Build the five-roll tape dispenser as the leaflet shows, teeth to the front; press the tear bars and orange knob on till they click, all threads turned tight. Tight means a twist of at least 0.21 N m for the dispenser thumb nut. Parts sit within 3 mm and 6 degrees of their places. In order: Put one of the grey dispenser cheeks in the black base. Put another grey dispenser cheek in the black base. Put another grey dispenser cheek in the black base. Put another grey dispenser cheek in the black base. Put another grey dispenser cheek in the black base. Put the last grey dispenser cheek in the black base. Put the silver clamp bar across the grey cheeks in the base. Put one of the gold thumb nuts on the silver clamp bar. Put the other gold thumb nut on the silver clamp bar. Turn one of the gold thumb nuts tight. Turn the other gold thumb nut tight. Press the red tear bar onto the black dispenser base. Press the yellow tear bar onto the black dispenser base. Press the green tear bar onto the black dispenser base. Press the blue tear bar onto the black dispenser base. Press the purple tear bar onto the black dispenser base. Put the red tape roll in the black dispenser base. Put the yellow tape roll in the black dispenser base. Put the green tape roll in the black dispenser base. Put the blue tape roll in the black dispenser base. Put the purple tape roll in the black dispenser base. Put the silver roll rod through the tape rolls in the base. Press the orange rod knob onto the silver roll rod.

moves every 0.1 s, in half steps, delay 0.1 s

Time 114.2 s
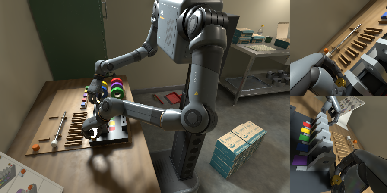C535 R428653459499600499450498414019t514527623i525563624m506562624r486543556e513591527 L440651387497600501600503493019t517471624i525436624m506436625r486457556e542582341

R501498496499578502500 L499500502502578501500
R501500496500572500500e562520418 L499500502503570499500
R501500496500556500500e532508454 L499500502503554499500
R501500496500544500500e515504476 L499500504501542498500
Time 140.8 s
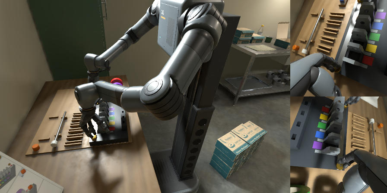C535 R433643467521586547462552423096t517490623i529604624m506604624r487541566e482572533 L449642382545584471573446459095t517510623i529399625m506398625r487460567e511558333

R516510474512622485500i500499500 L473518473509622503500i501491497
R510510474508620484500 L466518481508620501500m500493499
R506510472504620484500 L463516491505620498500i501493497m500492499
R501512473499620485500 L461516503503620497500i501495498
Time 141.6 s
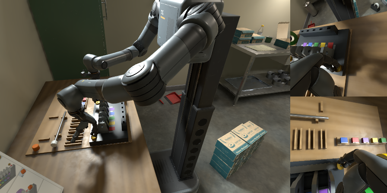C535 R435642453550578463438562548096t517490623i529604624m506605624r487541566e495588519 L432644379468590470441456432096t517510623i529395623m506398624r487460567e498552340

R478518479501620496500m500504500 L488512534494620511500m500491499e481492517
R475518482503620497500m500504500 L497510533497618514500i499507502m500490499e493488502
R471518485505614498500 L504510531501612515500i499509503e496478492
R481518489501576496500m500502500 L503512520503576510500i499510503m500490499e496480494
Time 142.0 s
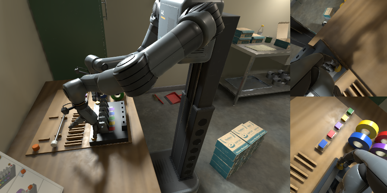C535 R429643450503581441498559581096t517490623i529604624m506606625r487541566e502594508 L429643388451587505413451503096t517510623i529396623m506397624r487460567e493549344

R490518492497532497500 L502514507501530504500i500498500
Rm500501501 Li501494499
L499514497m500489499
R499512496 L499512497i500497499
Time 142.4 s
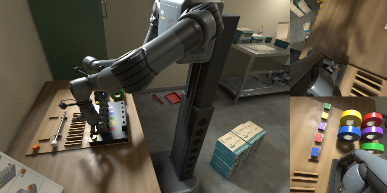C535 R426643449484583446525556579096t517490623i529604624m506605624r487541566e502595501 L430643392452585521421447531095t517510623i528399625m506397624r487460567e492546343

R498502493 L499502497m500489499
R499492496496498501500 L498492495502496501500
R511490498491458501500 L495494483501458496500m500490499
R526494505487412500500m500498500 L494498470498412493500m500494499
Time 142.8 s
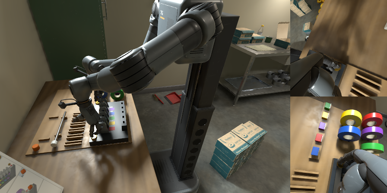C535 R425642448485582445524557579096t517490623i529604624m506607625r487541566e503596501 L429642392452585521420448530096t517510623i528400625m506392625r487460567e492545343

R532496512488388498500e482480572 L500502464499388491500m500499500
R529498515490384498500m500497499e468472569 L505504463501382492500m500504500
R524498517494382498500 L514504462503382492500m500508501
R521500518497382497500 L522502463504384495500m500508501e530502470
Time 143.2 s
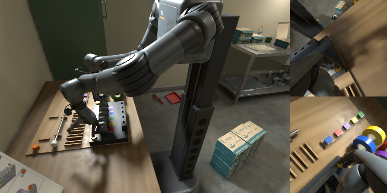C535 R433641450530577444466563570096t517490623i529603624m506605625r487541566e499592514 L429642383456588484419453465096t517510623i528400625m506388624r487460567e494548342

R518500521498382499500 L530500470502382501500e534496464
R514500526501384503500 L537500479497382501500
R508500531500382506500 L541498492496382501500
R503502533499382508500 L541496504494382500500
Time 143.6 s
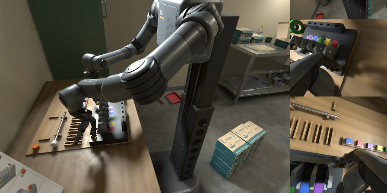C535 R438641456563577488425564518096t517490623i529603624m506604624r487541566e490584523 L436642376485589457475455414096t517510623i528400625m506395625r487460567e501548335

R497504533496382511500 L538498514490382498500
R490504533494382511500 L534498519489382494500
R483504530492384510500 L527498527490382492500e510518502
R476504525488384509500 L520496533491382490500
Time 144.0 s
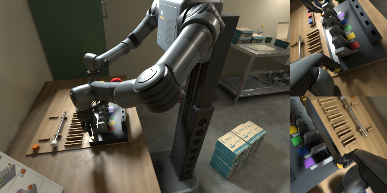C535 R436641465544582537436558450096t517490623i529604624m506604624r487541566e484576530 L446641378527586457549449429096t517510623i528400625m506395625r487460567e508552331

R469506521487382506500 L511496534494382487500
R465506515487382502500 L505496534497382486500
R460504505489382500500 L497498533498382487500e502524513
R460502494492382499500 L492498529502382490500e505522510
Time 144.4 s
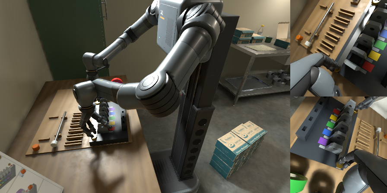C535 R428643470499587550498549413096t517490623i529604624m506604624r487541566e479568535 L450640386559580494580441493096t517510623i528400625m506396625r487460567e509557334

R464500483494382498500 L484498526503382492500e514526507
R468500476497382497500 L481500523502382494500e519528507
R476500468498382499500 L481500518501382498500e521530506
R484498462501382503500 L477500517497382501500e523532508
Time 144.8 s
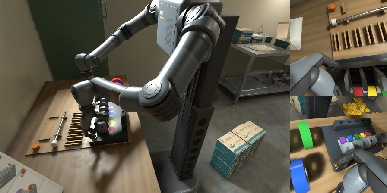C535 R419643466464589528567545442096t517490623i529603624m506604624r487541566e470563529 L446640394546576546553435555096t517510623i528400625m506396625r487460567e511562336

R495498462502382507500 L473502511496382501500e517534517
R501496462499382508500 L470502506493382502500
R511496464497384509500 L468502499490382498500
R518498468496390511500 L470504495491388497500e502550552
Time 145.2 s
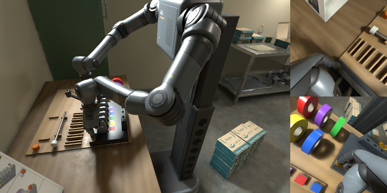C535 R417642456453587489586548515096t517490623i529603624m506604624r487541566e464559522 L439640397494578563491437577096t517510623i528400625m506396625r487460567e515570339

R515510482497428508500 L480514497492428497500e509550552
R504520495499478502500 L496524499496478499500e515540540
R492518510501538496500 L510518502503538503500e519518507
R483518524503590492500 L523512506509590503500
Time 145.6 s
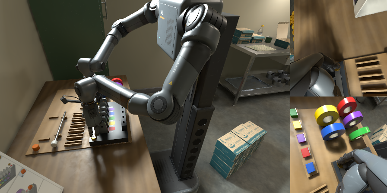C535 R419643451461585464564553555096t517490623i529603624m506603624r487541566e464558522 L434642395466581548451441564095t517510623i528400625m506397625r487460567e517579349

R482518532502616490500m500502501 L528510506512614502500
R487516536500620489500i500504499 L529510502513620500500i501495498m500495499
R499516538498622493500m500503501 L529510496509622499500i501494498
R507516539499622497500i500505499 L527510491507622498500i501493498m500494499e478460473
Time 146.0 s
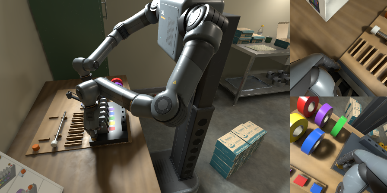C535 R417644459454589500589546497095t517490623i529601625m506602624r487541566e465561522 L441642396507578562507437578094t517510623i528401626m506399625r487460567e518575342

R515514535500622500500m500504500 L524510485505622498500i501492497m500494499e473460480
R523514532501622503500i500504498m500505500 L522512480503622499500i501492497m500494500e475466487
R530512524505622504500m500506500 L517514476501622503500i501491497m500494500e481470489
R532510516509622503500 L514514473501622504500e485472488
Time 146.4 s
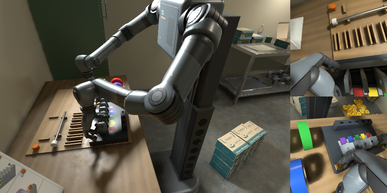C535 R421645467471590534554544429096t517490623i529604624m506602624r487541566e473565530 L448642392553578533565438543095t517510623i528400625m506398624r487460567e513567338

R533510508515622501500i500502500m500506501 L507514469502622507500i501490496m500492499e490472486
R534510500516622497500m500506501 L501516467504622508500i501490496e493472485
R531510490517622495500i500501500 L493518466505622508500m500492499
R529510485516622491500m500506500 L484518467508620507500m500491499
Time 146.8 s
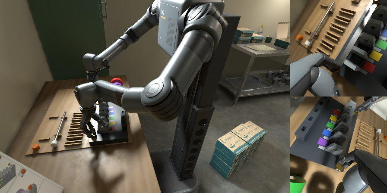C535 R430644468510587549479549416096t517490623i529604624m506603625r487541566e481571533 L450642384553583481579444476096t517510623i529398625m506398625r487460567e511560334

R522510480516622486500 L477518470509620505500i501490496
R517510476512620483500 L471516475509620503500m500489498
R510512474507620481500 L464516483508620501500i501490496m500488498
R504512472502620482500 L460516492506620500500m500488498
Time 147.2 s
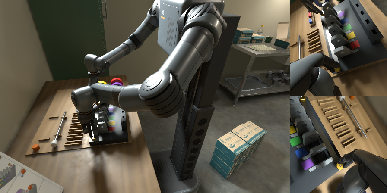C535 R437643462551582527426557465096t517490623i529604624m506604625r487541566e486579528 L444643377515588455533452419096t517510623i529396624m506399625r487460567e509555332

R500512470499620485500e532536465 L460516505503622499500m500487498
R498512471498620489500e538536465 L462514512501620498500
R491514471497620490500e544538461 L467514522496620499500i500497498m500486498
R487514472498620493500e545538452 L473512527496620501500i500499499
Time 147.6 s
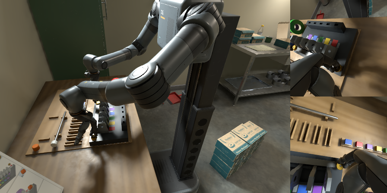C535 R436642455557578475429562534096t517490623i529603624m506604625r487541566e493587521 L434644378475590463457456421096t517510623i529391622m506399625r487460567e501552338

R482514472499620496500e543534445 L481512534494620504500i500501500m500484498
R477516477501618498500m500505500 L491510537495620509500i500501500m500483497
R473518482503618499500 L500510536498620512500i500502500m500482497
R471518485505614498500e512514445 L506510532500614513500i500503501m500482497e491476495
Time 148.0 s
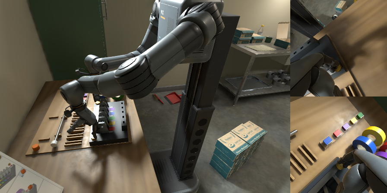C535 R431643450516580442481560577096t517490623i529603624m506605624r487541566e502594510 L429643386452588494414452484096t517510623i529392622m506399625r487460567e494550344

R478518490503576499500m500503500e496502475 L506512519501574509500i500504501m500482497e493476495
R490518492496532499500e500500494 L500512506501530504500i499505501m500481496
Rm500500501
Rm500499502 Li499506501m500480496
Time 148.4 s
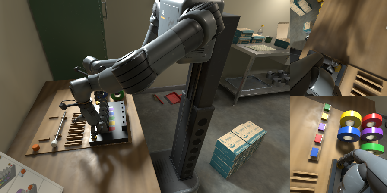C535 R426643449484583446525556579096t517490623i529603624m506608623r487541566e502595502 L430643392452585521421447530096t517510623i529391622m506399625r487460567e493546343

R498516493t500501501i500497501m500496502 L496512499t500498501i500503501m500492499
R498504493494502500500t500507501i499491501m500490502 L496500499t500493501m500505500
R498492493494500500500t500512501i499488500m500486501 L495488496502498501500t500488501i500502501m500511500
R503484497491476501500i499490499m500488500 L490484488501466498500
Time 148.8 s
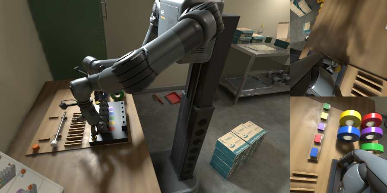C535 R426643449485583446525556579094t517491623i528600625m506604625r487541566e502595502 L431643392452585521421448531096t517508623i529393623m506399625r487460567e493546343

R516484502491444501500t500508500i499492499m500489500 L492488476498428493500m500512500
R525486507491422501500i499490500m500488500 L498490470499402491500m500512500
R526486510490414498500t499503498i499488500m500488500e481482559 L504492465501388492500m500512500e510504491
R522490510492410497500t499508499i499488500m500488500 L512496462503382492500t499498498m500512500e518502481
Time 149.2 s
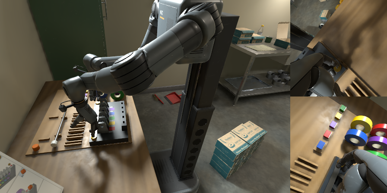C535 R429640448506580440496561579067t517503624i527586625m506588625r487541566e501594509 L429640386451587498413451491076t517497626i529394623m506414625r487460567e493547342

R517494511494408498500t500511500i499488500m500488500 L518498462502382494500t499493499m500511500e527504473
R517496512496408499500t500512500i500495500m500493500 L529500468501382498500t500490500m500505500e536502466
R517498517498410499500t500511500i500496500m500495500 L533500478500384500500t500489500m500504500e541502464
R514498516500426500500t500506500i500499500m500499500 L534498489499404502500t500490500e534502470
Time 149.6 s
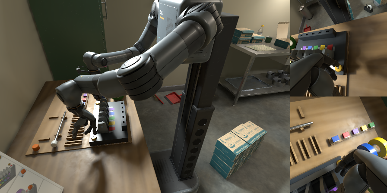C535 R435638452549577458444564552041t517515624i526572625m506573625r487541566e493587522 L434639377477589461459455421062t517490624i529394623m506428625r487460567e501547335

R508500513500444500500i500495499m500496499 L529498498497426501500t500491500e525502479
R504502512500452500500i500499500m500498500 L521498501496438501500t500496500e517502487
R502502511500454500500t500501500m500499500 L518500502496440499500t500499499i500504501m500503499r500500499
R503502510499454502500t500509498i500497499m500497499r500500499 L518500504496440499500t500502500i500502501m500501500r500501500
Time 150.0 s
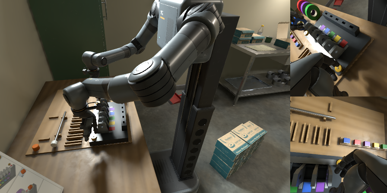C535 R437638455561577480428564527034t517519624i526569624m506570624r487541566e490584524 L440639376499588453503453412052t517481624i529394623m506429625r487460567e505547332

R502500511501454503500t500502500i500501500m500499500r500500501 L519500507494442498500t500498500i499506501r500500501
R504500512501456504500t500503500i500499500m500498500 L519498511494442498500t500498500i499510500m500499500r500500501
R504500512499456504500t500499501i500502501m500502501r500500501 L517498511494440498500i499513500
R502502513499454504500m500501500 L515498512495440496500t500498500i499511500
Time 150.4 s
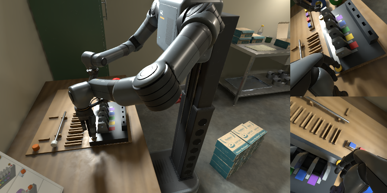C535 R438638458563578502422563501029t517523623i526569624m506569624r487540567e487580526 L445638377521587455540450423047t517480624i528402625m506431625r487460567e508549330

R498502512499454504500i500501500 L511498517496442494500t500498500i499512500
R498502512499456504500 L511500517496442494500t500498500i499512500e496506505
R497500514499456504500 L509498516496440494500t500498500i499512500e499506504
R497500514499454504500 L507496517496440494500i499512500
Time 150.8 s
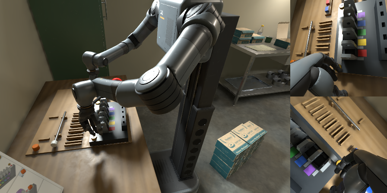C535 R437638462557580522425561474030t517523624i526570625m506570624r487541567e484577529 L448638381542584466567446449037t517478624i527418625m506430624r487460567e508551331

R496502511498454506500 L504498518496442492500t500495499i500501500m500503499r500500499
R496502511496456505500 L502498518498442493500t499500500i500501500m500499500
R494502511496458505500 L501500515499442496500t500501500i500501500m500500501
R492506504490472511500 L495506509498454512500t501494499i499507499m500503500r500500499
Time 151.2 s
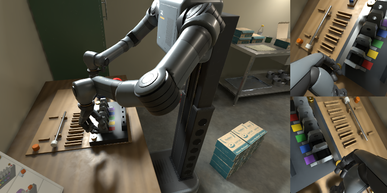C535 R436639465543582538436557448030t517523624i526570625m506570624r487541567e483574532 L450637385557581487579441484030t517475623i526425625m506432624r487460567e508554333

R491512495478490520500 L490512503494470530500t500501500i500502500m500499500r500500501
R491516488470498525500 L489518502494476540500i500502500m500499500r500500501
R490518486466500528500 L487520502494474547500
R488522487463500531500 L482522502492470552500
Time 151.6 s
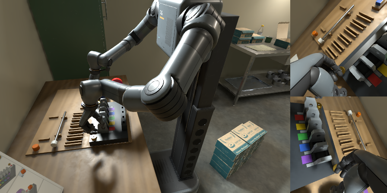C535 R433642464524593528437537432030t517523624i526570625m506570624r487541567e491574538 L446641387540592500591460511029t517476623i526429625m506430624r487460567e516560331

R486526484462500535500 L480526503493470555500
R485526484462502535500 L482526504493472555500e539550516
R488524487466502530500 L484526503492474550500e532548524
R493524491478500520500 L490528503495482532500
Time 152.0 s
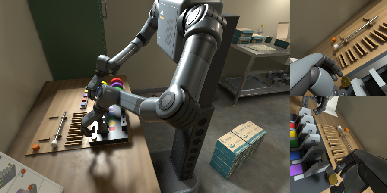C535 R429647460500600502432501427030t517523624i526570625m506570624r487541567e504579542 L441646387501600499594499533030t517477623i526430625m506430625r487460567e524570334

R499528497491500507500 L497528501
R501528498 L498528499
R500526500 L498524499
R500516500 L500514500
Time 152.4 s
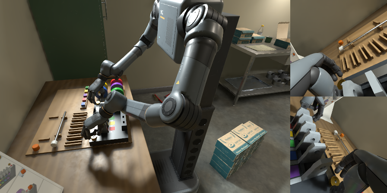C535 R428653459494600495432492427030t517523624i526570625m506570624r487541567e506581540 L440652388492600498592508539030t517477623i526430625m506430625r487460567e525574337

L502506501
hold
hold
Rt500503500i500498500m500498500 Lt500499500i500502500m500502500
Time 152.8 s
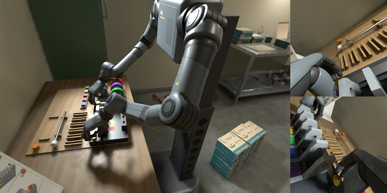C535 R428654459494600495432492427030t517523624i526570625m506570624r487541567e506581540 L440653388492600498592508539030t517477623i526430625m506430625r487460567e525574337

Rt500506500i500495500m500495500 Lt500496500i500505500m500505500
Lm500505500
Rt500500499i500495500m500495500 Lt500496500i500505500m500505500
Rt500499499i500495500m500495500 Lt500497500i500505500m500500499
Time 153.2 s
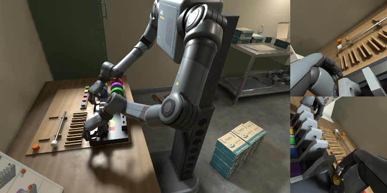C535 R428654459494600495432493427024t517526624i525566625m506566624r487541567e506581540 L440653388492600498592508539024t517474623i525433625m506434625r487460567e525574337

R498500499500502500500i500495500m500501500 L500500500500502500500t501493499i500504499m500505498r500500499
R500500500500510500500t502520495i499493498m500493497r500500498 L502500501500512500500t503475491i499512496m500513494r500500497
R502500501500520500500t505539485i499485494m500485492r500500497 L502500501500520500500t504466485i499517493m500518492
R502500501500524500500t506546478i498481491m500481490 L502498501500524500500t504467486r500500497
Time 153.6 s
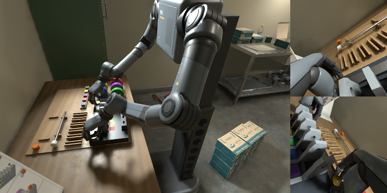C535 R428654459494600495430492429022t516525623i525563625m506563624r487541567e508582539 L440653388492600498593508535020t517472623i525436625m506435624r487460566e526573337

R498500499500526500500t508547475i498478490m500479489r500500497 L500498500500526500500t503466485i498519493m500519492r500500497
R498500499500526500500r500500497 L498498499502528501500t504462481i498522491m500521490r500500497e497476480
R498498499500526500500m500478488r500500497 L500498500502528501500t505458478i498524490m500523489r500500497
R498498499500526500500r500500497 L500498500500526500500t505456476i498525489m500524488r500500497
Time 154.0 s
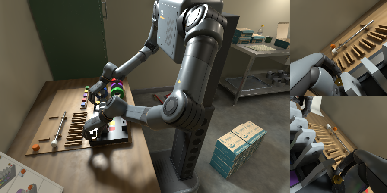C535 R429654459494600496418493443018t514529623i525562624m506563624r487541563e516588533 L440653387492600499598508517018t518470623i525435624m506436624r487460562e526569333

R498498499501526503500 L500498500500526500500t505459478i498524490m500523489
R498500499501526503500t510545475i498478490r500501497 L500498500500526500500t505458478r500499497
R498498499500526500500 L500498500500526500500t506457476i498525490m500524488
R498498499500524500500 L500498500500528500500
